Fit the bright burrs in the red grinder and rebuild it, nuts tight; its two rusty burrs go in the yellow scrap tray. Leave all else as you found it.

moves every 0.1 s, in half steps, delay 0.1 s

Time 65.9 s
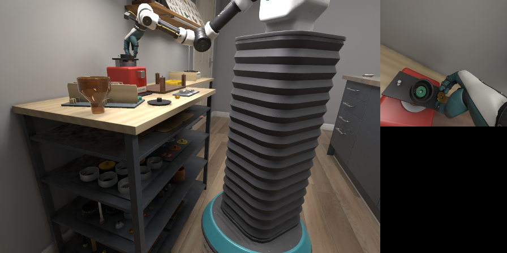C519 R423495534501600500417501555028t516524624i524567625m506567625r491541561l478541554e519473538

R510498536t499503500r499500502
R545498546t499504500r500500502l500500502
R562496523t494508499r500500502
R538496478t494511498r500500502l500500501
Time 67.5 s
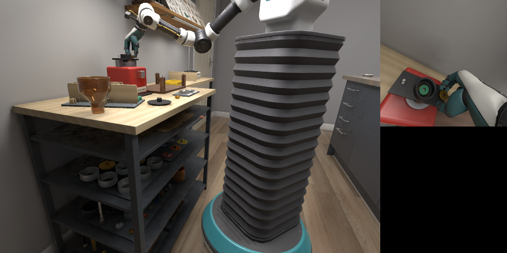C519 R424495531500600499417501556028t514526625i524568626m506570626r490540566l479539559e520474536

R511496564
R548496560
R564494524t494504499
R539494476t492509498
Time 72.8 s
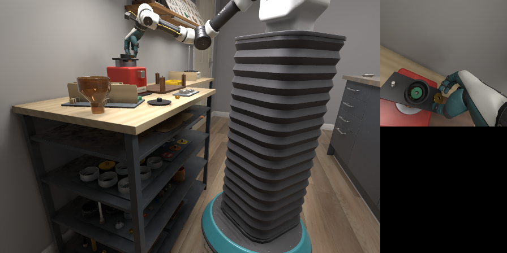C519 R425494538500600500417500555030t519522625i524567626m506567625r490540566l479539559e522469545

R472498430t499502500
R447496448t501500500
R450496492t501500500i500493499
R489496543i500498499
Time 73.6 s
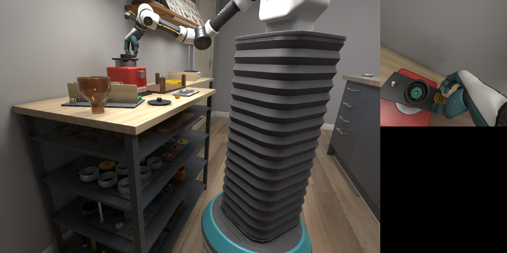C519 R425494538500600500417500555030t518522625i524567625m506567625r490540566l479539559e522469545

R471496429t499501500
R447498448
R450498490t501500500i500493499
R488498545t501500500i500498500
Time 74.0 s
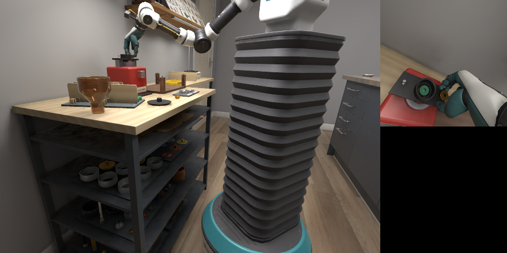C519 R424494531500600499417501555028t514526624i524569626m506570626r490540566l479539559e518474534

R530496569
R559494543i500501500
R559496503t492507499
R515498452
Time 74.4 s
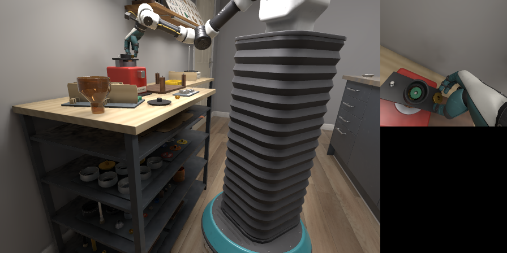C519 R425494538500600500417500555030t517522625i524567626m506567625r490540566l479539559e522469545

R471496429
R445496448t501500500
R450498490i499494499
R489498524i500498500
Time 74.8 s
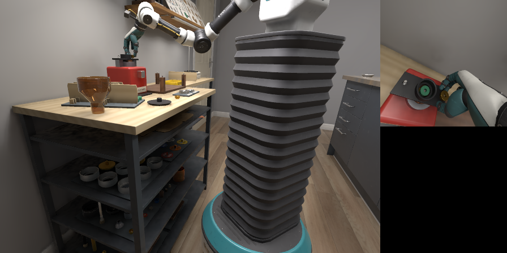C519 R423494530500600499417501555028t514527624i524568626m506570626r490540566l479539559e518474534

R528496529
R537496520i500501500
Rt499501500
hold
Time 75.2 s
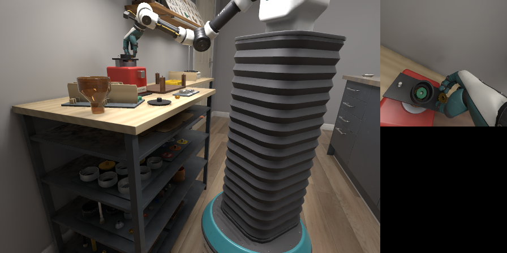C519 R424494534500600500417500555027t516525624i524567625m506567625r490540566l479539559e520472539

hold
hold
hold
hold
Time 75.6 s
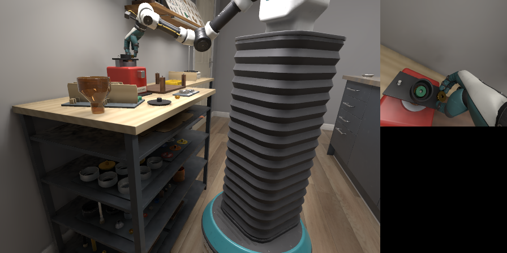C519 R424494534500600500417500555026t515526624i524568625m506567625r490540566l479539559e520472539

R504496501
R504496501
hold
hold
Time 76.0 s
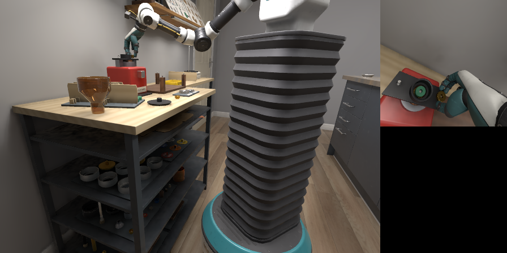C519 R425494534500600500417501555026t515526624i524568625m506567625r490540566l479539559e520472539

hold
Rt500505500i500495500m500495500
hold
R501496496t500501500i500495500m500495500
Rt501507498i499498499m500498499
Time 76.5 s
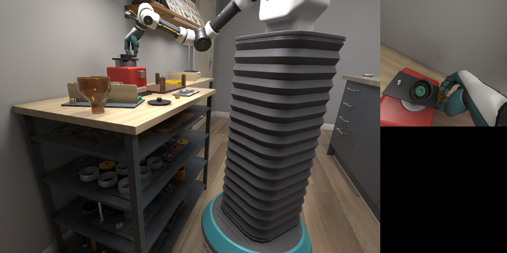C519 R425494534500600500417501555021t515528625i524564626m506563625r490540566l479539559e520472540

Rt502520493i498492497m500493496r500500497l500500498
Rt504532487i498486495m499488494l501500497
Rt504534485i498484494m499486493
Ri498484494r500500497l501501497
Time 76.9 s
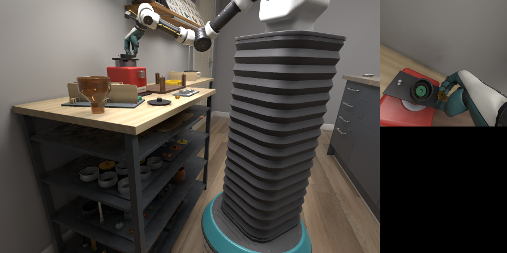C519 R425494534501600500417501555017t515531624i524563625m505562624r490540564l479539557e520472539

hold
Rt503532486m500486494r500500497l500500498
R500490500i497484494r499500497l500500498
R500480500
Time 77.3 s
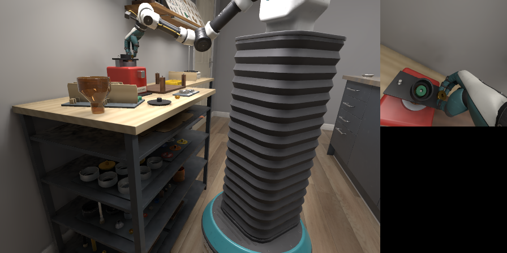C519 R425494534501600499417501555016t515531624i524563625m505562624r491540561l479540555e520472539

R500478500r500501497l500501498
Rt503531487l500501498
R503492499
Rt502530487m501487494r500501498l500501499
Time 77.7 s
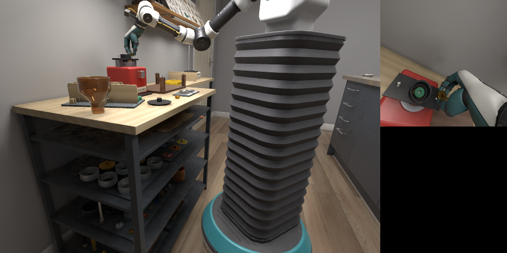C519 R424492534500600500417501555016t515531624i523563625m504562624r490541557l479541552e519471540

hold
hold
Rt503529488i498485495r499502499
R503488497
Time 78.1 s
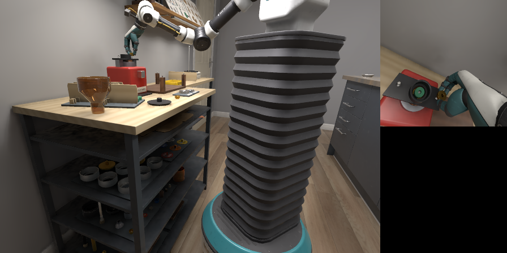C519 R425492534500600500417500555016t515531624i523563625m505562625r490542556l478541551e519471540

R507472494
R519468484500496500500
R540482466500490500500t502528489
R559510449500486500500m500487494
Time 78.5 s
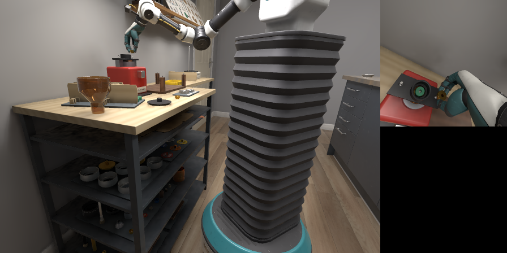C519 R427488532500600500416501554016t515531624i524563625m506562625r490543556l478542551e519470541

R572536437500482500500
R576554434500482500500t503527489
R576562432500482500500
R574564433500482500500
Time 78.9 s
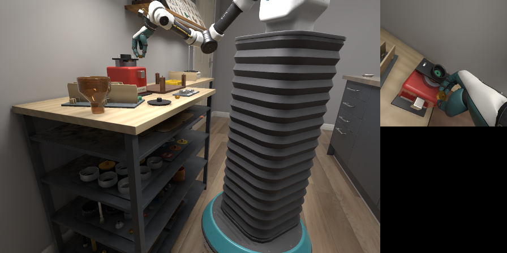C519 R441496520500600500410500544017t514531624i524563625m506562625r490543556l478542551e529474546

R572564433500482500500
R574564433501480498500
R572562433499482497500
R573564435498482499500
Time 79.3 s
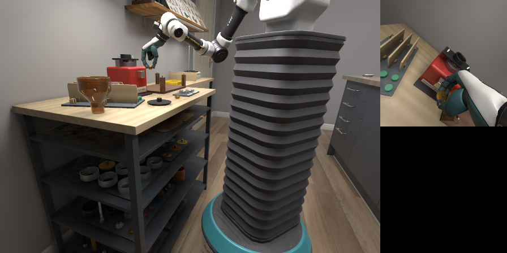C519 R455509508500600501405500531017t514531624i524563625m506562625r490543556l478542551e542487541

R574566433500482500500
R573568435500482500500
R568570436500482500500
R561576444500484500500
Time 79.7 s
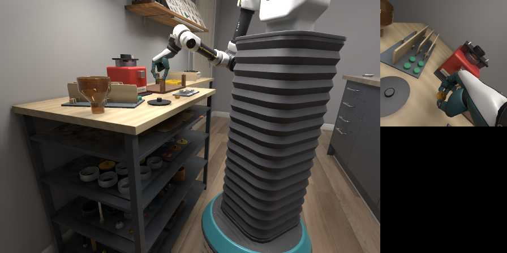C519 R470523495500600500402500520017t514531624i524563625m506562625r490543556l478542551e560499526

R551580455500488500500
R533570469500492500500
R516554485
R505536493
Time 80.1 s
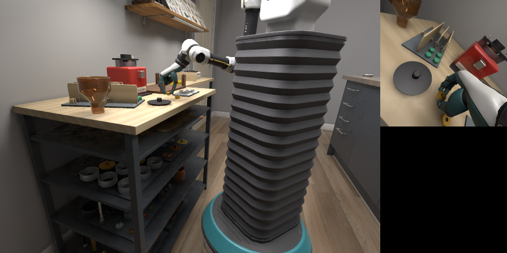C519 R479538487500600500401500512017t514531624i524563625m506562625r490543556l478542551e576502514

R501524498
R501516498
hold
hold
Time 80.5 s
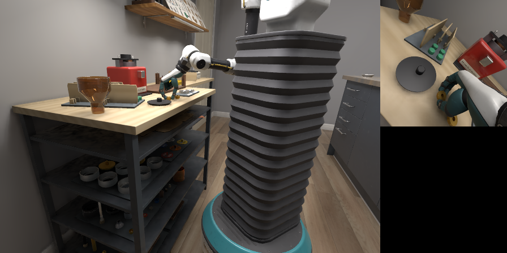C519 R479543487500600500401500512017t514531624i524563625m506562624r490543556l478542551e578502513

hold
hold
hold
Rt502521493i498489496m500491496
Rt501507498i499496499m500497499
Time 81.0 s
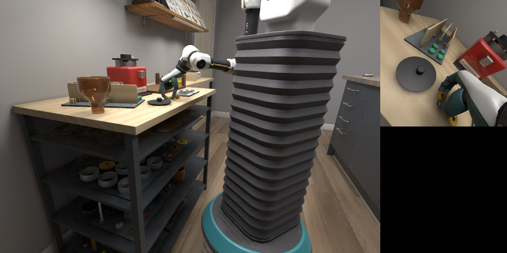C519 R479543487500600500401500512017t514531624i524563625m506562624r490543556l478542551e578502513

Rt500499500i500501500m500501500
Rt500497500i500503500m500503500
Rt500496500i500505500m500505500
Rt500483500i500518500m500518500r500498504l500499502
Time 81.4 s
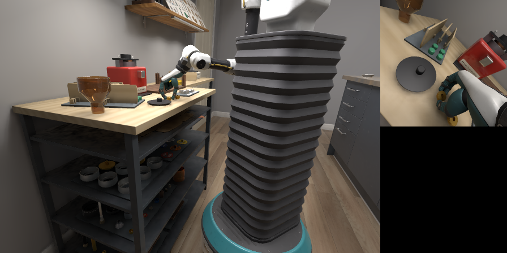C519 R479543487500600500401500512021t514528624i524564625m506564625r490543556l478542551e578502513

Rt501480500i500519500m500520500r500499503l501498505
R499496497t501485500m500515500r500498507l500499504
Rr500499504
Ri500501500l500500502
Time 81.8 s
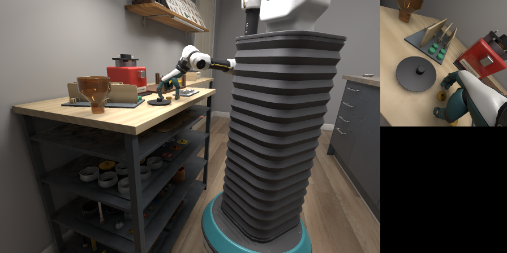C519 R479543487500600500401500512058t515511624i524583625m506584625r490542560l478540555e578502513

Rr500500502
Rr500500502
R501498498r500500502l501500502
Rr500500502
R501494498
R498476499l500499501
